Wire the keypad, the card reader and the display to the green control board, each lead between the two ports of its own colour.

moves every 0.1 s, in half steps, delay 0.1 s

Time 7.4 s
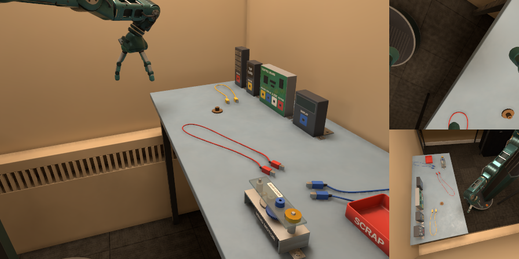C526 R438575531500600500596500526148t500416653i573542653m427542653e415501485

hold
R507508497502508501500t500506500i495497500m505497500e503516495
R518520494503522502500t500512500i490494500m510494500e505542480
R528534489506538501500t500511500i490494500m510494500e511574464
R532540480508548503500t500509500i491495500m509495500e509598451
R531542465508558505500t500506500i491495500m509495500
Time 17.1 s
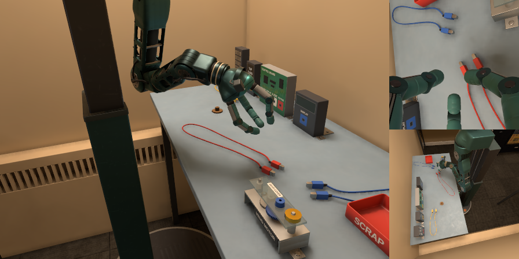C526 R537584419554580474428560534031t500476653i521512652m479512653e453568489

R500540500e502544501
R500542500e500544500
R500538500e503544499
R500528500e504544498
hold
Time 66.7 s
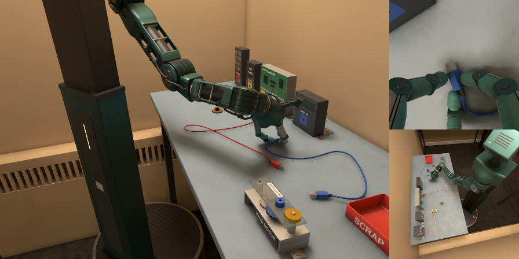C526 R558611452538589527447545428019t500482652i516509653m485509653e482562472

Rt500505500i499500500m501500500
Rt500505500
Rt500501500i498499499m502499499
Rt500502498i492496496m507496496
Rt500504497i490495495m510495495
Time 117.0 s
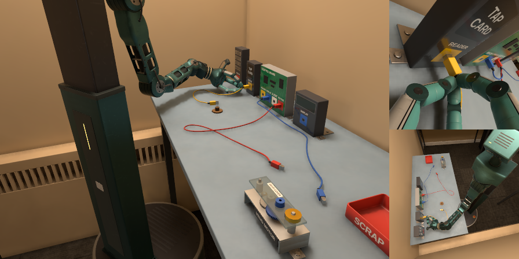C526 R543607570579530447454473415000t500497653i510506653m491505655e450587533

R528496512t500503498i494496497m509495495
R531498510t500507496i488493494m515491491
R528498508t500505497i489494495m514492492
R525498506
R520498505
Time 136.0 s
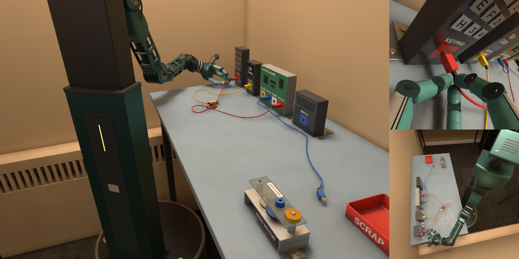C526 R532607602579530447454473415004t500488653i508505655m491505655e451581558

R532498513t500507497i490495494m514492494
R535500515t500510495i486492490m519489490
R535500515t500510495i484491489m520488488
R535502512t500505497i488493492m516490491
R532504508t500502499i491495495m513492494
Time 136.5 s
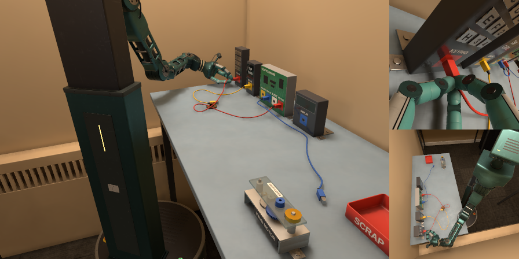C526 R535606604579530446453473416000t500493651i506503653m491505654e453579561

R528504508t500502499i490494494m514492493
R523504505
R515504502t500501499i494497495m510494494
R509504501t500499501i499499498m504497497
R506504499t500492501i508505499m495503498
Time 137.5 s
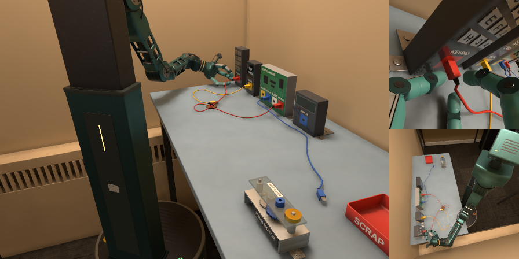C526 R535606604579530447454473415030t500478653i520512652m479512652e452580560

R474490519m502499501
R478490517
R486494510
hold
hold
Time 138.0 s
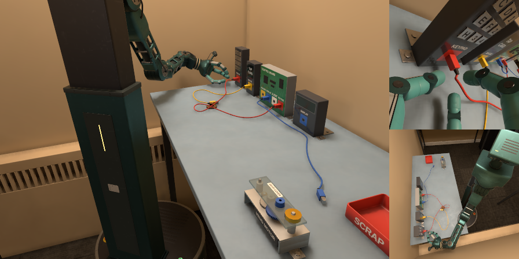C526 R530604608579530447454473415028t500478653i519511652m480511653e451579562

hold
R489484495t500499500i501500501m499500500
R476468490502500501500
R468458475507504507500
R470456458514508511500
R476466433525514520500
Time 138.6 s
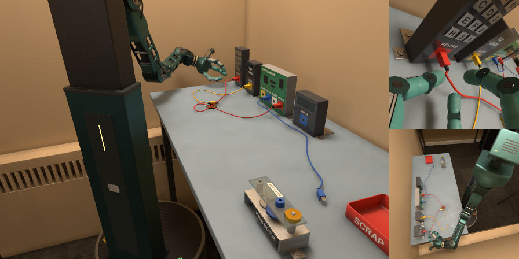C526 R525598604578535447454475415030t500477653i520512653m480512653e448582557

R484478412536518529500
R490486402541520533500
R492492399541520533500
R494496397543522534500
R492496399543524536500
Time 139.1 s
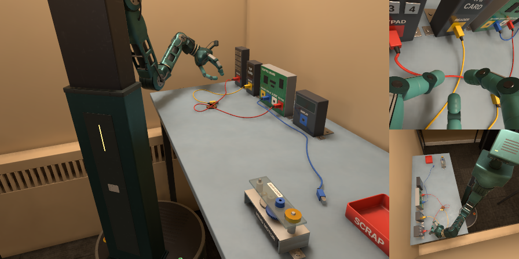C526 R520594581556570455445490417030t500477653i520512653m480512653e448586543

R491494398545526537500
R491492398546526536500
R490496399545524533500
R486502402542522531500
R483510409535520527500
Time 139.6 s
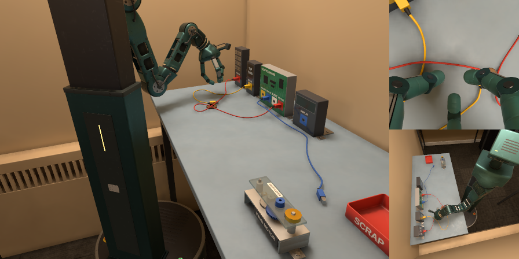C526 R517594558525594479431502428030t500477653i520512653m480512653e451587534

R480518422528518522500
R481522439524516518500
R482522453522514514500
R485518467517510511500
R489512476512508507500
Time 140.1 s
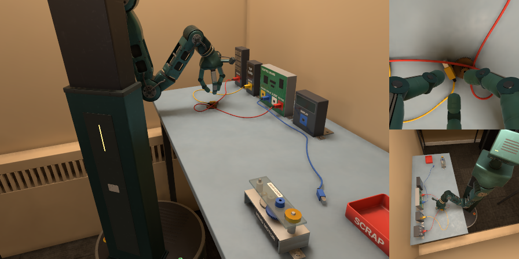C526 R511599539504600505419506442030t500477653i520512653m480512653e447589525

R494506487
hold
hold
hold
R500502500498494499500t500502499i497498499m502499499
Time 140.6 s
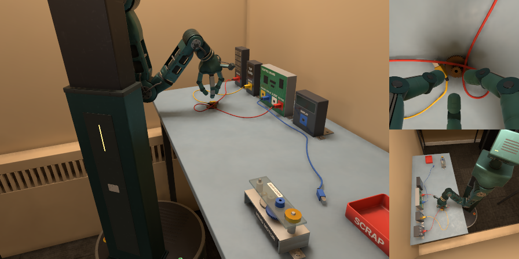C526 R510600536502600509418507444030t500477653i520512653m480512653e446589524

R500504500498486496500t500505498i493496497m506496497
R499506502497480493500t500501499i498499499m501499499
R499506502496478491500t500503499i496498498m504498499
R500506500496472491500t500505498i493496497m507496497
R498508499495470490500t500506498
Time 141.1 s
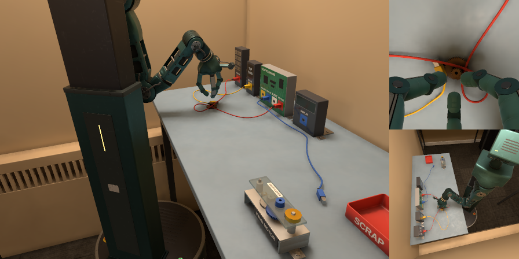C526 R510601537506600507427509432020t500481651i515509651m484509651e444589524

R498510499495468490500t500498502i504502502m497502502
R497510501496468488500
R500508500496468488500
R498508499495468490500
R498508499496470491500
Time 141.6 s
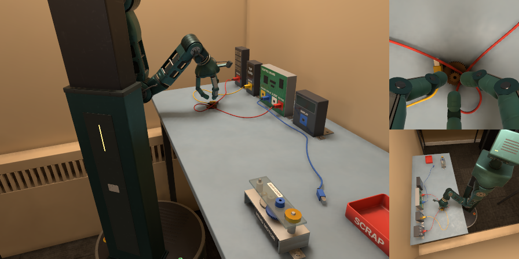C526 R510603536515599505451512414023t500480652i517510652m483510652e441589524

R498508499496474491500
R500506500497478493500
R499506502498484496500
R500514500499492497500
R498522499
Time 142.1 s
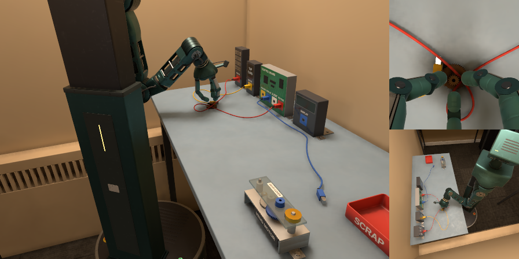C526 R509605536520598506470511405023t500480653i517510652m483510652e439589524

R500524500
R500520500
R500512500
hold
hold
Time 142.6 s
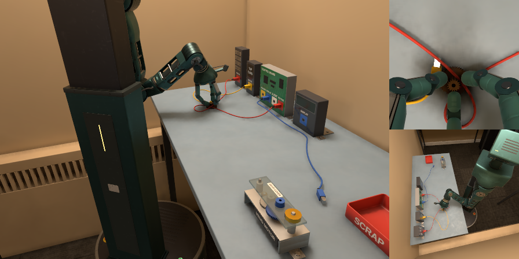C526 R510609536520598506470512405023t500481652i517510652m483510652e437589525

Rt500502500i498499500m502499500
Rt500504500i497498500m504498500
Ri496498500
Rt500503501i496498500m504498500
Rt500504500i496498500m504498500
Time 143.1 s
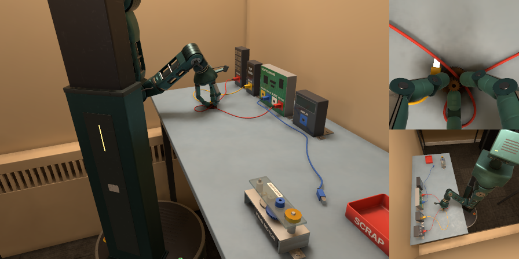C526 R509610536520598506470512405015t500485652i514508652m486508652e437589525

Rt500504500i496498500m504498500
Rt500501500i499500500m501499500
Rt500505498i494497497m506497497
Rt500508496i490494494m510494494
Rt500509496i489494494m511494494
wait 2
R501500498500502500500t500505498i493496497m507496497
R501500498500506500500
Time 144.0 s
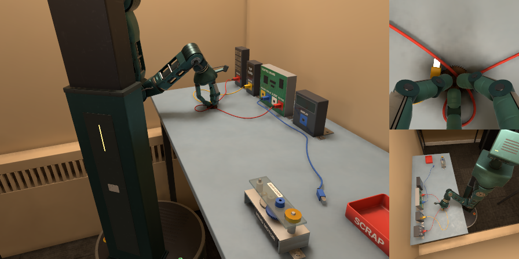C526 R509610536520598506470512405009t500488652i511507652m488507652e437589525

R502500497500510500500
R503502495500516500500
R504502490500522500500
R505500489500526500500
R505502489500528500500
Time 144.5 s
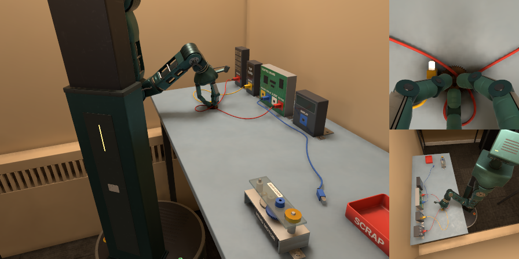C526 R510610535521598504460512409009t500488652i511507652m488507653e435589525

R505502489498528499500
R505500489498528499500
R506500487500530500500t500506497m509495495
R506502487500530500500m508495496
R507502488500530500500
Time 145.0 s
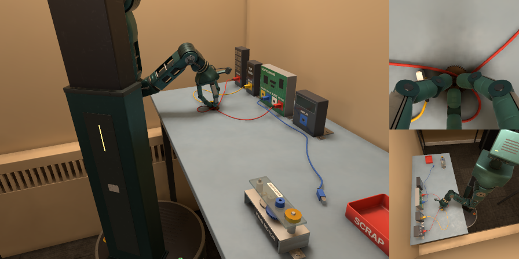C526 R511610532521598498438512423009t500488652i511506652m488507653e432589525

R507500488500530500500
R506500487500530500500
R505502489500530500500
R505502489500530500500
R506502487498530499500
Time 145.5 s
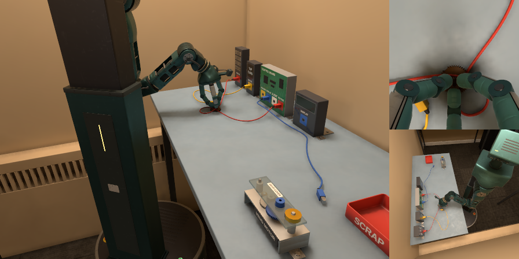C526 R513610528519598492417512445009t500488652i511507652m488507653e431589525

R506502487497528501500
R507502488499528502500
R506500490500528500500
R506500490500524500500
R504502493500518500500
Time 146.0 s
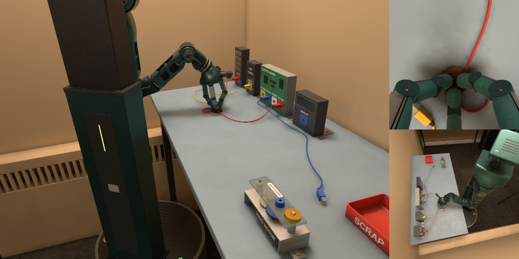C526 R514610525517598487407511466009t500488652i511507652m488507653e432589525

R501502494500514500500
R500502496500510500500t500504498i495497497m506497497
Rt500501499i498499499m502499499
Rt500499500i501500500m499500500
Rt500499500i501501500m499501500
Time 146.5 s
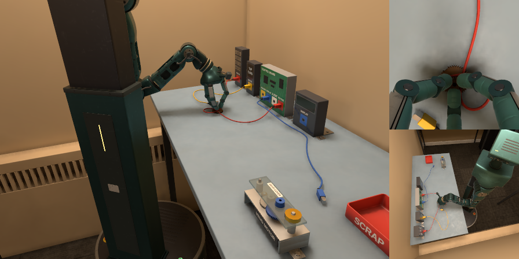C526 R515610524515598486403512476011t500487652i512507652m487507653e432589525

Rt500498500i501501500m498501500
Rt500498500i502501500m498501500
Rt500494500i505503500m495503500
Rt500494500i505503500
Rt500495500
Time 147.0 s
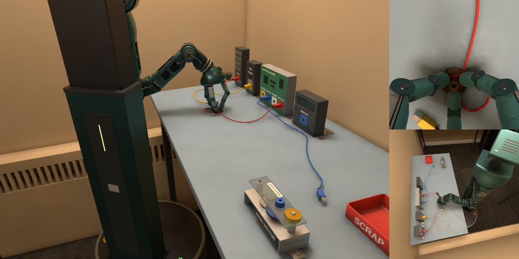C526 R515610524515598486404511476020t500482652i516509652m484509653e432589525

hold
R500498500t500498500i502501500m499501499
R500492500
R500482500
R500472500
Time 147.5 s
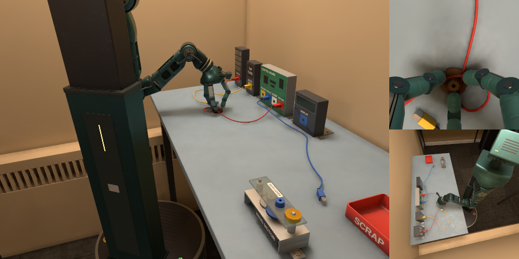C526 R515608524515598486404512476027t500478652i519511652m481511652e433589525

R500466500
R500466500
R500474500
R500486500
hold
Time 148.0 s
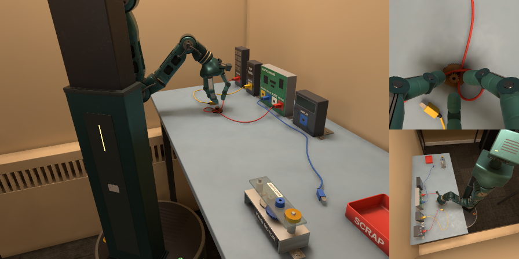C526 R515601524515598486404512476028t500478652i519511652m481511652e438589525

hold
hold
R506498506506496499500t500498500i502501500m498501500
R510496511511490497500
R514494516514486497500
R514492518518484494500
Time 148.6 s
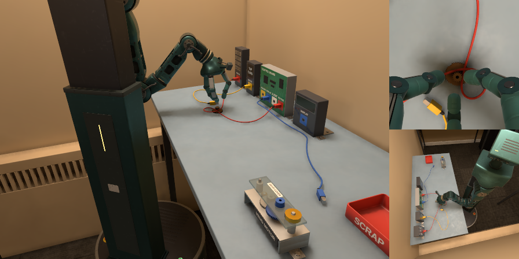C526 R516601525517598491405514472031t500476652i521512652m480512652e440589525

R512492522521482489500
R509492524523480486500
R501494529522480483500
R492498532522480480500
R480504532521484478500
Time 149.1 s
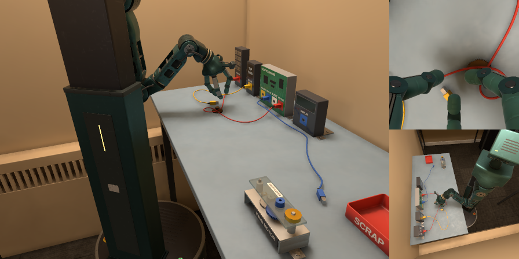C526 R519599533527595513413530461032t500476652i521512652m479512652e434589525

R471510531520486475500
R461514528516492475500
R455518524513496475500
R452518517508500479500
R453516511503502483500
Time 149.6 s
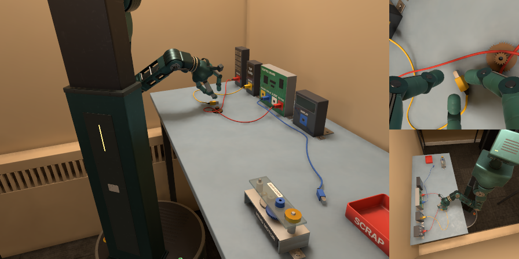C526 R510602540545584529426554460032t500476652i521512652m479512652e408585532

R464510506501504487500
R473508502501504491500
hold
R496502500
hold
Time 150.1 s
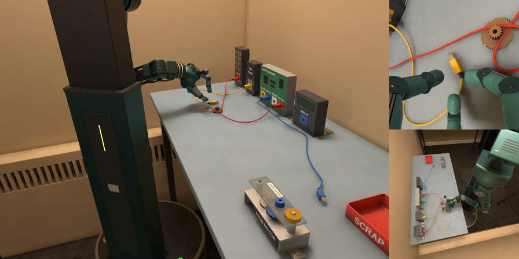C526 R503604541553580529430560462032t500476652i521512652m479512652e397580536

hold
R516512508t500501500i498499500m501500500
R532522513t500505498i494497497m505497498
R530528512t500501500i499499500m501500500
R519528507t500503499i496498499m504498499
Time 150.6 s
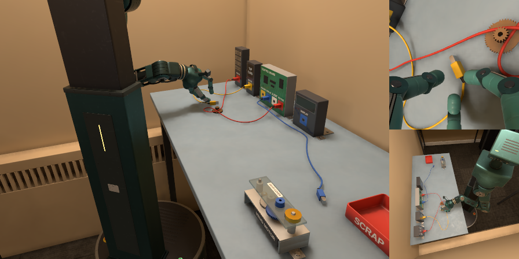C526 R507607543553580529430560462026t500479651i518510651m481511651e400582531

R507526504t500499501i501501501m499501501
R502520501t500501500i498499500m502499500
R500512500t500499501i502501501m498501501
R500504500
hold
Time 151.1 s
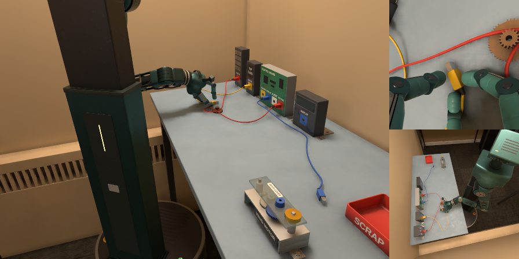C526 R508612544553580529430560462025t500479652i517510652m482510652e401582530

Rt500503500i499500501m501500501
Rt500505500i497498501m503498501
Rt500505500
Rt500505500i496498500m504498500
Rt500505500i495497500m504497500
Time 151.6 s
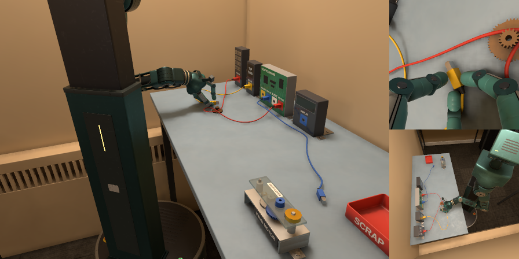C526 R508612544553580529430560462019t500483653i516509653m484509653e400582530

Rt500505500i495497500m504497500
Rt500501500i500500499m504497500
Rt500504498i496497498m504498498
Rt500507496i491495495m509495495
Rt500507497
Ri491495496
